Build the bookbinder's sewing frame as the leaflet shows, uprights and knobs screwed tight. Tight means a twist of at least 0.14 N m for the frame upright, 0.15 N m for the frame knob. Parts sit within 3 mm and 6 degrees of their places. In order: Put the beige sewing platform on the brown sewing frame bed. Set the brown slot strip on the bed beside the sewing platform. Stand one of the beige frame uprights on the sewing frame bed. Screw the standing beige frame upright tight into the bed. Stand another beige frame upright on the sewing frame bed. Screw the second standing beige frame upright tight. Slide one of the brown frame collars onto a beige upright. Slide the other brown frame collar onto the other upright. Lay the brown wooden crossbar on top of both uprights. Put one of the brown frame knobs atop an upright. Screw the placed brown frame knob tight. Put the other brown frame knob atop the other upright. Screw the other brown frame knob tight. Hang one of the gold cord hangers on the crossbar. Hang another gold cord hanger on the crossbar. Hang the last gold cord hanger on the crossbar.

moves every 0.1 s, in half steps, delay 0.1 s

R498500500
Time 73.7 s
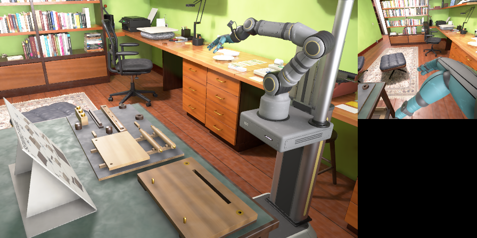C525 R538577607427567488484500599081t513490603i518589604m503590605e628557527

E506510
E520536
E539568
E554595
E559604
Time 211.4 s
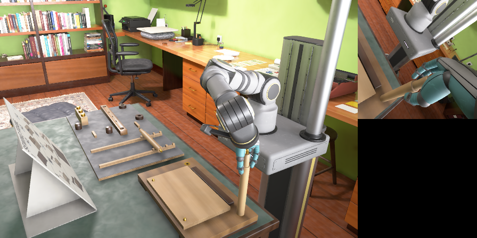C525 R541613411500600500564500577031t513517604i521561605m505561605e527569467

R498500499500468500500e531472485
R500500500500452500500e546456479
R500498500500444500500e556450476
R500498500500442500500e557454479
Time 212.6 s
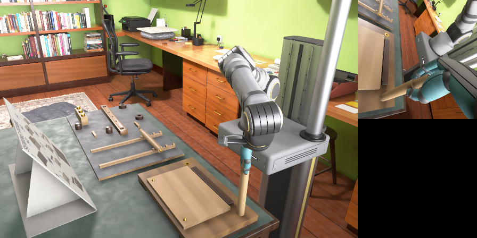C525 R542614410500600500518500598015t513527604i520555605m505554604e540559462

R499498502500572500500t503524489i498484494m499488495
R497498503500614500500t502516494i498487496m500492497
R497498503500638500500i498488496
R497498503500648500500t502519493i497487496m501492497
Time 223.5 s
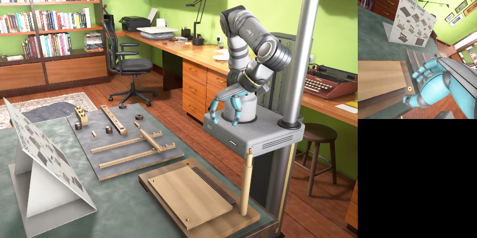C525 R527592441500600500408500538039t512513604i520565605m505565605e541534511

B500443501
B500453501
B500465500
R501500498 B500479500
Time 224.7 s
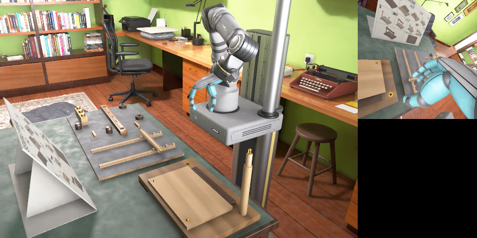C525 R516592460500600501406500535038t512514604i520564605m505565605e531534530

R404516558521420487500t501506500i500497500m500497500
R391522570524406486500t501515497i499492499m500492498
R383526577522400485500t500502500i500499500m500498500
R378534588516400483500t499496500m500502500
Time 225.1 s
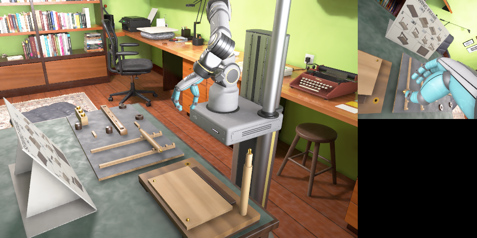C525 R500596471505599514401507488020t513526603i519558605m505558604e538528545

R375542600508404482500m500504501
R377550610495418482500t500495501
R382556619481432483500i500501500
R392566627469452482500
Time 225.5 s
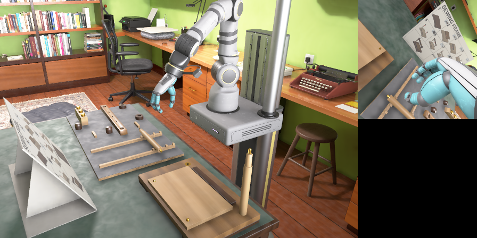C525 R482603487509598519419518445031t513517604i520561605m505561605e547526550

R402574634457472479500
R415586639447494477500
R425592640438510473500
R434598641432524470500
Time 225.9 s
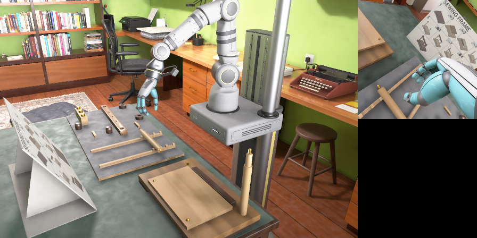C525 R469616507521598495427513433032t513517605i520562605m505561605e539527553

R440600642429532469500
R442604641427536468500
R448602634430536469500e347580594
R460596607444528478500e373586590
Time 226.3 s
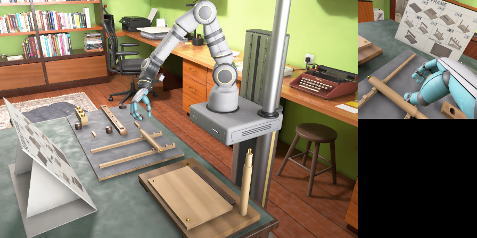C525 R461631527534583455417503444032t513517605i520562605m505561605e517534561

R475584572463520486500
R488558536
R495534515491506496500
hold
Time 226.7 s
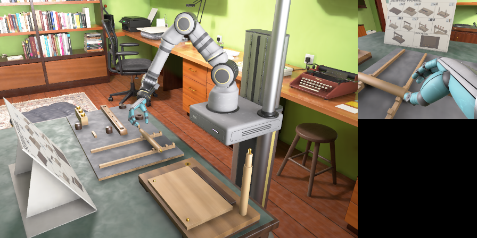C525 R458641535534572440413500451032t513517605i520562605m505561605e505544571

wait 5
R501500498
hold
hold
hold
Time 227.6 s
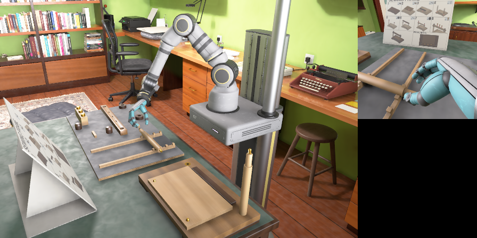C525 R458642535534572439413500451032t513517605i520562605m505561605e504544571

R499516497t500503500i500498500m500498500
R499534497502498501500t500505499i500499500m500499500
R497546497t501514497i500494499m500494499
R496548498t500502500i500500501m500499500
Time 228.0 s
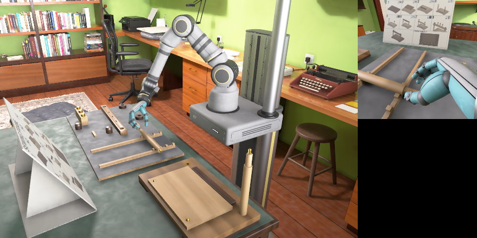C525 R458645535534572439413500451027t513521604i520560605m505560605e503545571

R498534499t501509498i500496499m500496499
R500520500t499494501i500501500m500501500
R500508500m500501501
hold
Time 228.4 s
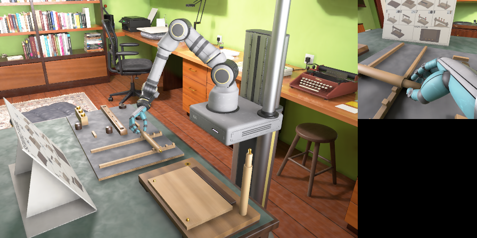C525 R458650535534572440413500451022t513523604i520558605m505558605e500549573

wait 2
Rt500501501i500499501m500498500
Rt500502500i500500501m500498499
Rt501506499i500498500m500497499
R500502500t500502500m500499500
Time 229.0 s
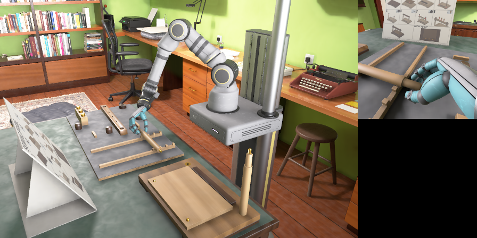C525 R458650535534572440413500451022t513523604i520558606m505557605e500549573

Rt500502500i500496499m500498500
Rt500503500i500495500m500496500
hold
Rt500504500i500496500m500496500
